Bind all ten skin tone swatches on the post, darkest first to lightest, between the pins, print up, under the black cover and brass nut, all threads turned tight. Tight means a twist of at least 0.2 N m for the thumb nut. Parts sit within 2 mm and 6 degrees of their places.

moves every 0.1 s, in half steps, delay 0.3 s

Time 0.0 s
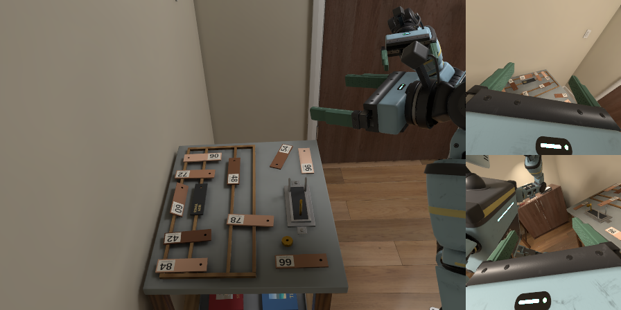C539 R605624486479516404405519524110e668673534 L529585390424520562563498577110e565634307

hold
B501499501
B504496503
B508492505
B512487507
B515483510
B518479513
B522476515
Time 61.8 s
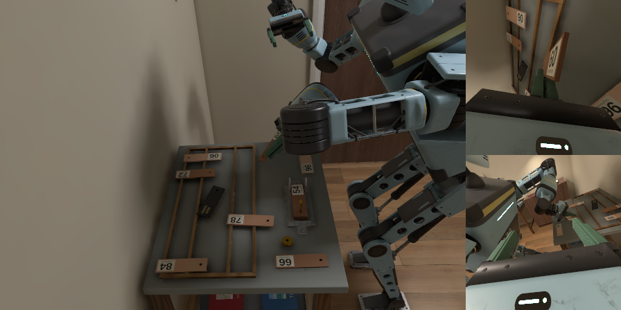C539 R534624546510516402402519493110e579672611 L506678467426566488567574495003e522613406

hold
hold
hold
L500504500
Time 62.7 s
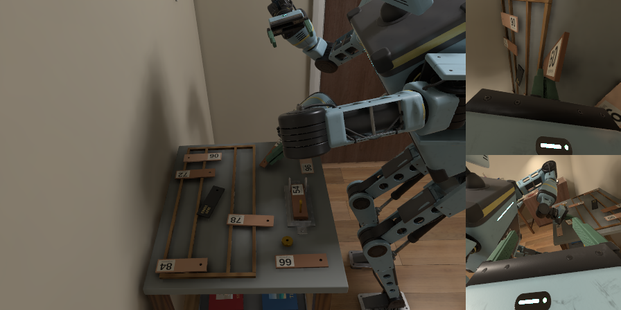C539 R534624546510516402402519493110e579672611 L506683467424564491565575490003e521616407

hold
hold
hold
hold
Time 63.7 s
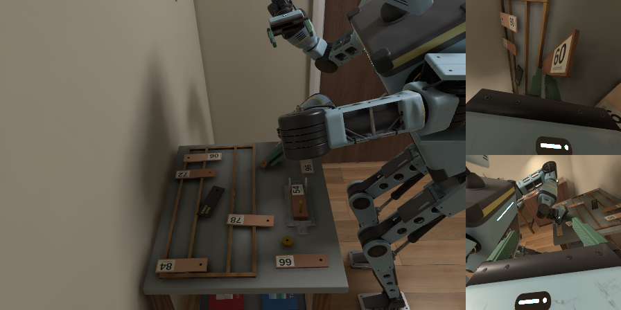C539 R534624546510516402402519493110e579672611 L506684467424564491565576490016e521617407

L508498490
L516498482
L520496478
L518488478
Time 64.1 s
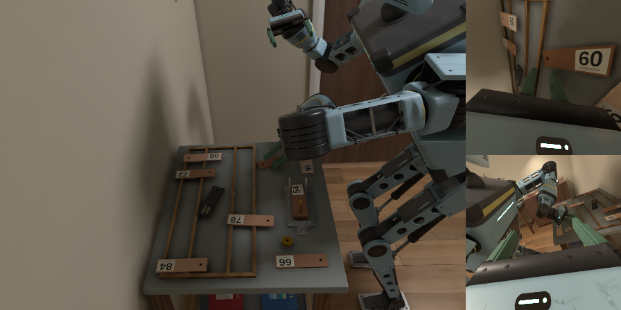C539 R534624546510516402402519493110e579672611 L506684467424564491565575490026e521617407

L512472484
L508464490
L504468494
L502480498
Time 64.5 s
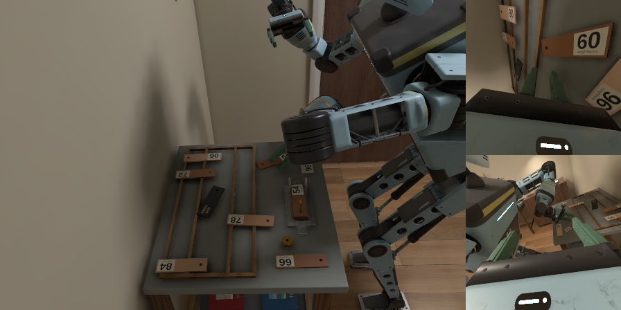C539 R534624546510516402402519493110e579672611 L510681462424564491565575490026e522616403

hold
hold
L500500500
hold
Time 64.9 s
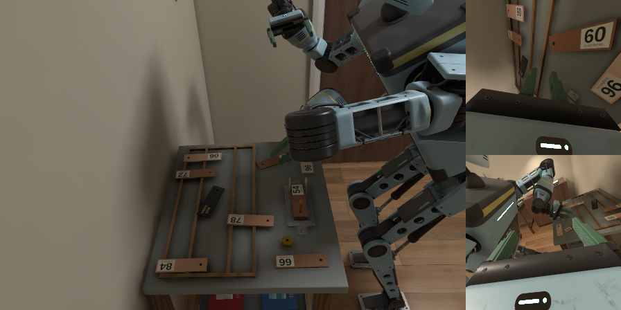C539 R534624546510516402402519493110e579672611 L511676461424564491565576490026e524612400

hold
Re504494508
Re515482524
Re521470536
Re523466540
Re519470532
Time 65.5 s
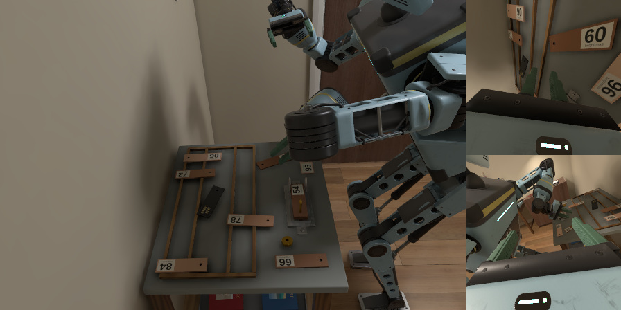C539 R534624546510516402402519493110e579672612 L511676461424564491565576490026e524612400

hold
hold
hold
R496504490504502496460 L500490494500496498500
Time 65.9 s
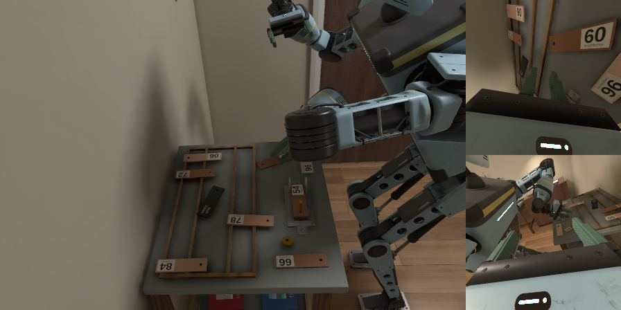C539 R534624546510516402402519493110e584666619 L511675461424564491565576490026e523612400

R489510476510502490460 L500478484504490496500
R483518458518504484460 L499476470508482492500
R477526446522506480460 L499482456512474488500e523486455
R475530439526508477473 L499484448514470486500e529484443
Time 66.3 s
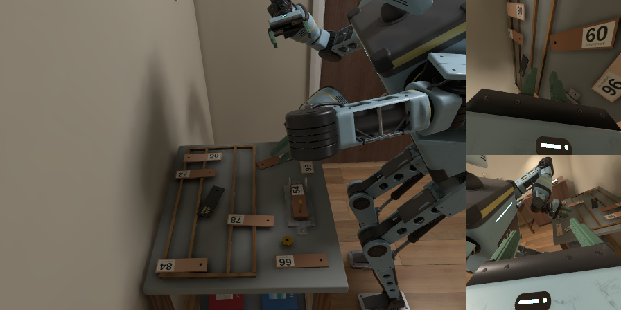C539 R533625545509517402402521494095e584665620 L511674460425565489566575492026e524612400

R475530437528510477500 L501486446516468486500
R477530434528512477500 L503486446518468486500
R477528436528512479500 L503486446518470488500
R479528438530514481500 L503486446518470490500
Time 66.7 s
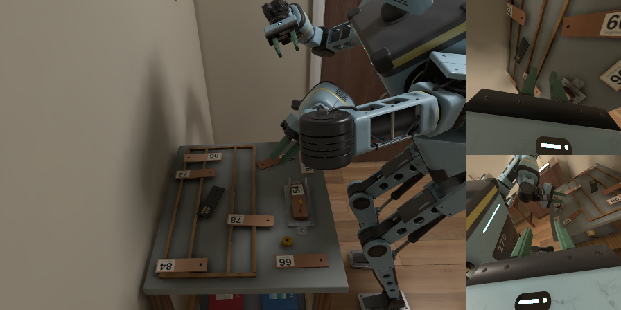C539 R528631533509533406407536503046e576660620 L510670450434573482572568512026e528608390

R479528438532516483500 L501488446520470490500
R481528440530520485500 L501488446522470490500
R481526444530522489500 L501490446522470492500
R483526448530522493500 L501490446522470494500
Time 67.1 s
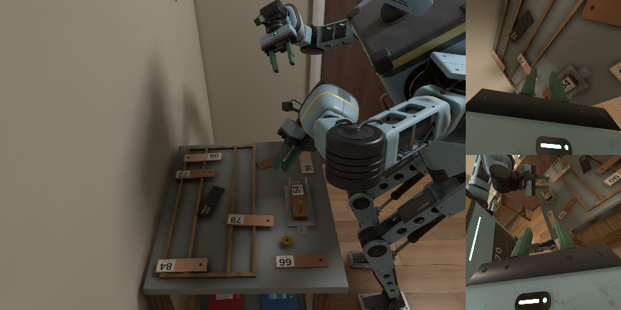C539 R523637519507551414414547521046e563654615 L511667439445581479572558537026e538608377

R481524450528524497500 L501492446522470496500
R481524452526526499500 L501494444522470496500
R481522456526528501500 L499494444522470496500
R479520462524530505500 L499494444524470497500e571506460
